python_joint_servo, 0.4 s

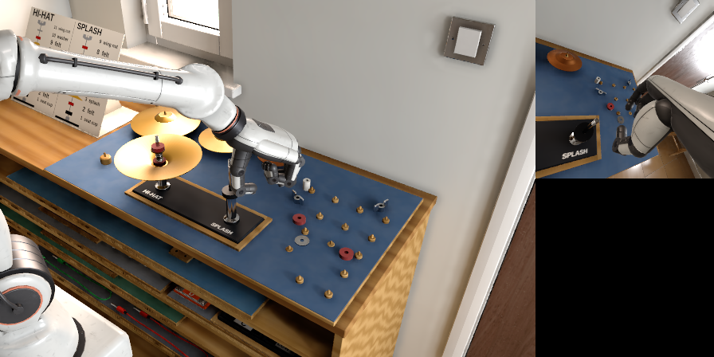R joints 22 -14 125 -23 36 11, 516 -188 136, 2 -2 -100, 84 -54 3, 26, tips 24 34 155, 23 99 157, 9 62 99, -14 57 87, -31 56 78. Torso joints 365. Base. Camera -180 -644 752, 68 45 -58, 56 -83 2
arm.servo_j([0.378, -0.236, 2.187, -0.398, 0.624, 0.195])
arm.gripper.move(0.026)
arm.move_thumb(0.024, 0.034, 0.155)
arm.move_index(0.023, 0.099, 0.157)
arm.move_middle(0.009, 0.062, 0.099)
arm.move_ring(-0.014, 0.057, 0.087)
arm.move_little(-0.031, 0.056, 0.078)
torso.move(0.365)
base.move(0.000, 0.000, 0.000)

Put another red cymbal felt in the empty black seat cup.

arm.servo_j([0.496, -0.040, 2.072, 0.164, 0.526, -0.573])
arm.move_middle(0.009, 0.062, 0.105)
arm.move_ring(-0.014, 0.057, 0.091)
arm.move_little(-0.030, 0.055, 0.084)
